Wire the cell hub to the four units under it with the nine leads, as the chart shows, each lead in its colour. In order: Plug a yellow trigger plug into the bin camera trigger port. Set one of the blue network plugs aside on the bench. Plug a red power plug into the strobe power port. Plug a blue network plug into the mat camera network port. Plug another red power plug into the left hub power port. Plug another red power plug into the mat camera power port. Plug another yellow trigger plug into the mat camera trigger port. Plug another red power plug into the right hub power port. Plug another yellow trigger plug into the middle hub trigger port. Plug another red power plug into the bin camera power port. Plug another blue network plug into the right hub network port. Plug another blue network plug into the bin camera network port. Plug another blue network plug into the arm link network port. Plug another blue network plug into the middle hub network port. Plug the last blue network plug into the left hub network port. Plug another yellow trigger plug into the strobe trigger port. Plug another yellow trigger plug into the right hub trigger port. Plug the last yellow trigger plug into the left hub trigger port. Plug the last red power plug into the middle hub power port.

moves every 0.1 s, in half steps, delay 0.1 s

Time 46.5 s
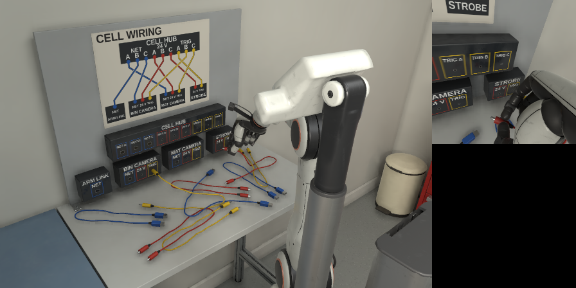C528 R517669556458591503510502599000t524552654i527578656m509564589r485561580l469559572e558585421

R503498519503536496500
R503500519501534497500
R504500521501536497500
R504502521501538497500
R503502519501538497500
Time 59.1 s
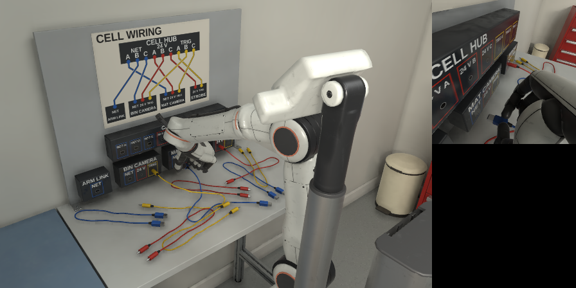C528 R476678538464589528571507570000t524552654i526582657m509564589r486561580l469560572e546586425

R497504508501500502500t504524488
R503498501t504521490i504477486
Rt503517492i503481489m500501498r500501498l500500499
Rt502513494i502485491m500501497r500501497l500501498
R498498501502508499500t502510496i502487493m500501498r500501498
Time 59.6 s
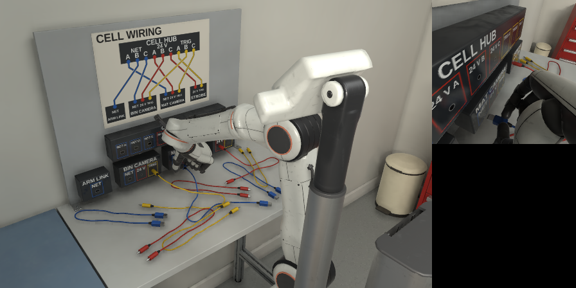C528 R475679539463589528571508570000t524552654i526582657m509564588r486561579l468560572e546587426

R494498505503518496500m500500501l501500500
R491500509502516495500t503511495i503487492r500500501
R493500508t503513495i503486492l501499501
R493500508t502514494i503484491
R494498510t502511495i502487492
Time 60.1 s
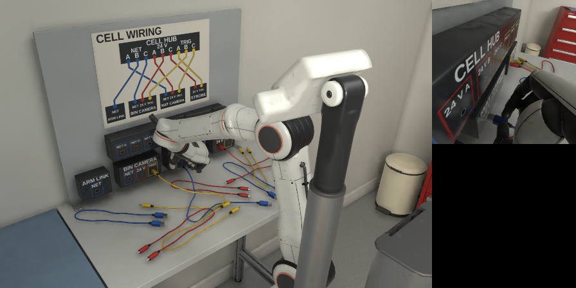C528 R473679541469589532578505563001t525551654i526582657m509565588r486562579l469560571e541588430

R495498507t502511496
R496496506t503513495i503486492
Rt503515493i503484490
Rt504518492i504481489m500499501
Rt504522489i505478486
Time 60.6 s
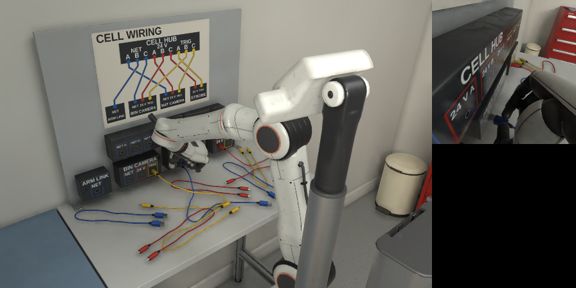C528 R473679542469589532578505562001t524551654i526582657m509565588r486562579l469560572e540588430

R499498503t505525487i506476484
R502498499i506475484
R504500495503494501500
R507500492503486501500
R508498494501486502500t504520490i505479487m500501499
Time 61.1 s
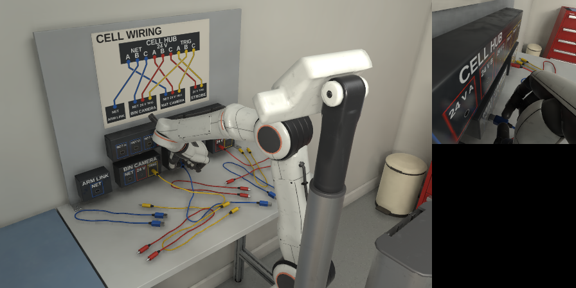C528 R473679541467589532576504565000t524551654i526582657m509564589r486562579l469560572e543587428

hold
R501498497t504522489i505478486
Rt503518492i504481489m500500499r499501499
Rt502513494i503485491m500500498r499501498l500501499
Rt502511496i503488493m500500499r499501499
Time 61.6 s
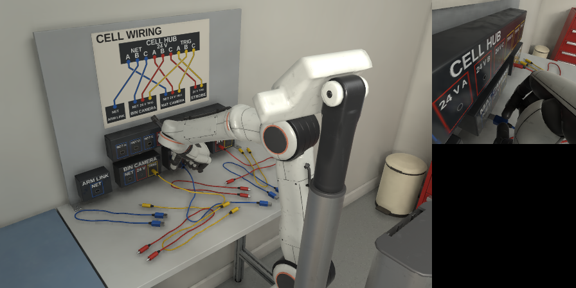C528 R473679541465588531573505569001t525551654i526582657m509565588r486562579l469560572e544587427

R503498501503498501500l501500500
R503498501507496501500m500500501r500500501l501499501
R503498501
R499498503i501487492m500499502r500499501
R495500507502500499500
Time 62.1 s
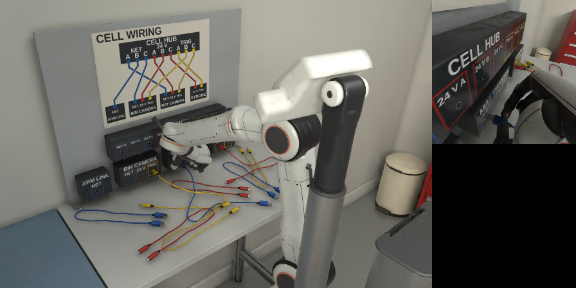C528 R473679541464587533571503570000t525551654i527582657m509565588r486562579l468560572e544587427

R493500508
R495498507t502511495
Rt502514494i503485491
R499498503t503517492i504482489
Rt503519491i504480488
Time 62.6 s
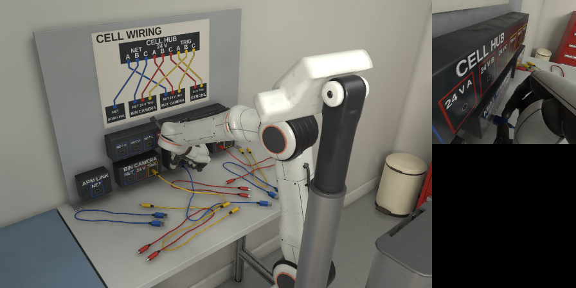C528 R472679543465587534572502570000t525551655i526582657m509564589r486561579l468560572e543587428

Rt503522489i504477485
Rt503524487i502475482
Rt504524487
Ri504475483
R499498498500502500500
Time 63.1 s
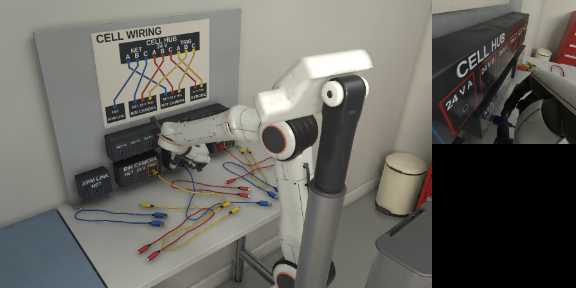C528 R472679543465587534572502570000t524552654i527582657m509564589r486561579l468560572e543587428

R498498496500510500500t504522488i504476484
R496498497499516498500t503519491i504480488m500501499r500501499
R496498502497514499500t503516493i504483490
R492498506t503518491i503480488
R489498510500500500500t504520489i502478485
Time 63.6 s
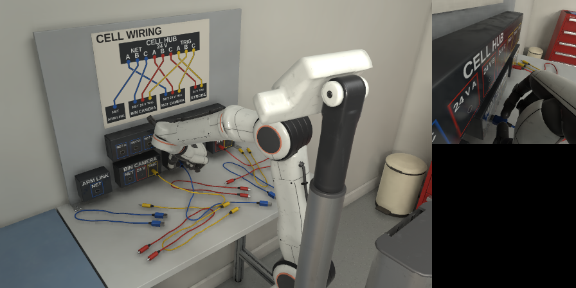C528 R472679543468588536578503563000t525552655i529582657m509565588r486562579l468560572e540588430

R488498511t504522488i502475484m500499501
R490500512t506525487i506475484r500500501
R489500513
hold
Rt504525486i505475485
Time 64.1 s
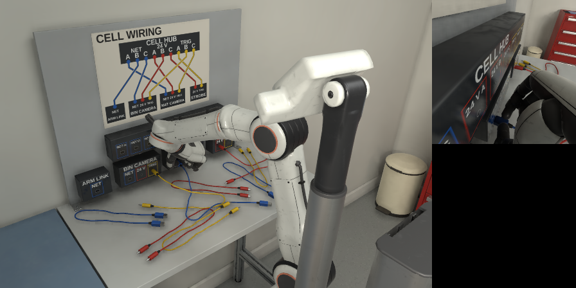C528 R470679544469588536578502563000t524552655i526582657m509564589r486562579l468560572e539589431

hold
hold
R492500506
Rt503518491i503482490
R495500503t501505498i501494498
R498498501t500499500i500501500
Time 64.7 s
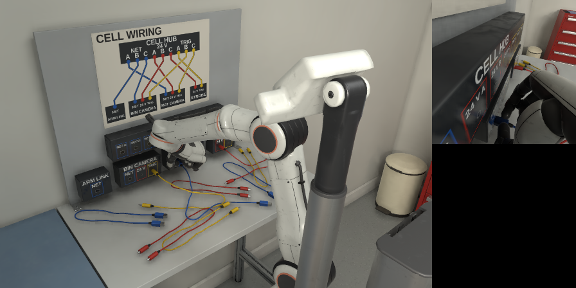C528 R471679544468588536578502563000t523552654i527582657m509564589r486562579l468560572e539589431

Rt500498500
R500494500t500497500i499502500
R505484493t500497500i499502500
R512470485t500495500i499505499m500499503r500499502l500499502
R526460471500502500500t501496500m500499508r500497505l500499504
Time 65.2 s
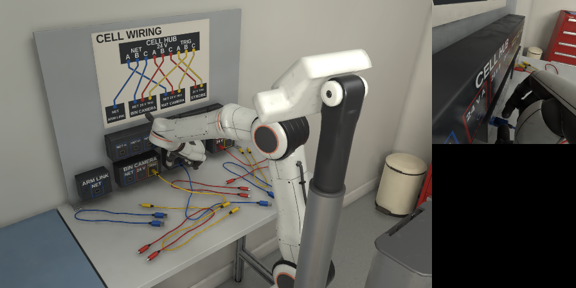C528 R471675543468588536578502563005t523548654i525586657m509563590r486561580l468559572e541588429

R546458458498508501500i499502499m500499508r500497509l501497508
R574470455496524502500t501499500m500500509r500499506l501498505
R595482458496540505500m500500508r500499503l502497505
R591492476494550505500t501500500m500500507r500500503l501498504
R578496494491556505500m500500503l501499505
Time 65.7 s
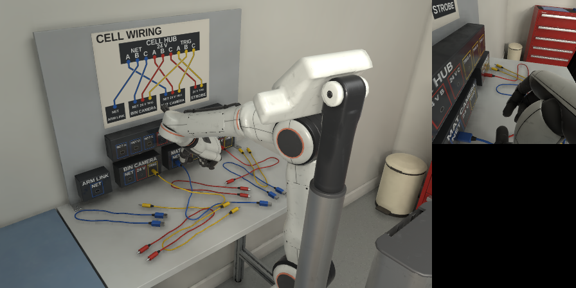C528 R491668533475587541591507541009t524545654i525588656m509562603r486558588l470555581e551585421

R561502509490560503500m500500502r500500503l501500503
R548500516492562502500r500500503l501501502
R547502508494560501500
R550502492496560500500r500499502l500500501
R553500484498560501500
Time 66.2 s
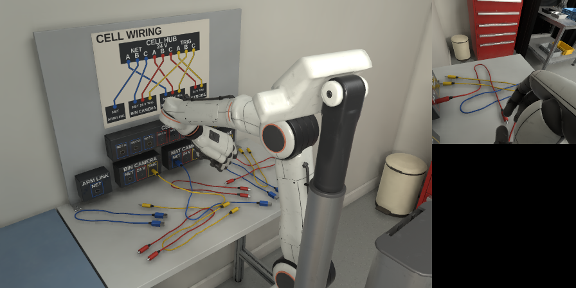C528 R505668535493589544599512492009t524545654i525588656m509562605r486558593l470556584e544587429

R550500483500560500500r500499501
R545502479499558498500
R539502471497560499500
R533502463496560497500
R526508455495560496500
